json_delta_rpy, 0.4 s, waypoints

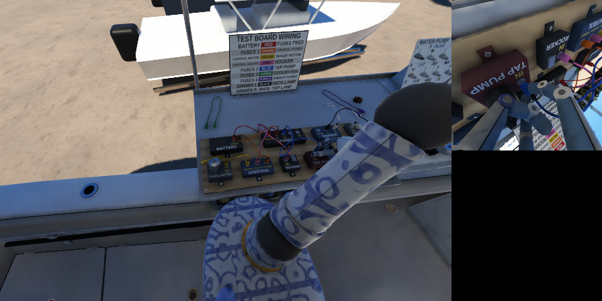R 345 -292 82, 44 44 -78, 55 56 63, 17, tips 0 24 94, 11 5 143, -12 5 145. Base. Head -8 55. Camera 12 142 650, 57 -8 -82, -14 -99 0

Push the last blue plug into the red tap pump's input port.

{"arm": {"position": {"x": -0.3, "y": -0.4, "z": -0.4}, "rotation": {"roll": -4.6, "pitch": 4.8, "yaw": -0.2}, "grip": 0.02, "thumb": {"thumb_x": 0.0, "thumb_y": 0.5, "thumb_z": 0.4}, "index": {"index_x": -20.1, "index_y": -3.9, "index_z": -10.9}, "middle": {"middle_x": 20.9, "middle_y": -5.3, "middle_z": -12.0}}, "base": {"forward": 0.0, "left": 0.7, "turn_left": 0.0}, "head": {"pan": 0.0, "tilt": -0.2}}
